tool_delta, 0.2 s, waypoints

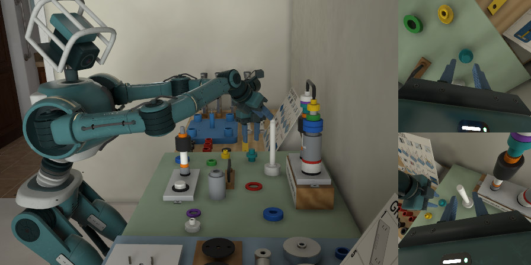R 209 364 1355, 61 68 41, 56 0 -83, 36. L 179 501 1520, -1 100 1, 91 0 41, 40. Base. Camera 596, -1 29 96, 100 5 0

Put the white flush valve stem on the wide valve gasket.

R520491514500501500500 L502503501499500499500 B501499500
